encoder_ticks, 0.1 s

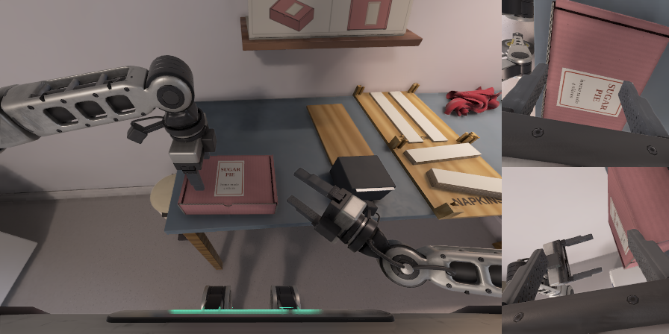R joints 33 71 -95 134 -87 -38 39, 321 -102 134, 71 70 -6, -8 0 -100, 90. L joints 77 38 -82 117 81 -94 -12, 372 114 137, 0 0 -100, 100 0 0, 80. Torso joints 405. Base. Head 0 53. Camera 114 0 489, 60 0 -80, 0 -100 0
2420,2854,967,3576,1064,1614,2493,90,2926,2483,1114,3376,2969,975,1906,80,405,0,0,2048,2047,2651

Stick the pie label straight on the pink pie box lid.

2420,2854,968,3577,1064,1614,2492,90,2934,2588,1140,3388,2997,970,1814,95,405,0,0,2048,2047,2651
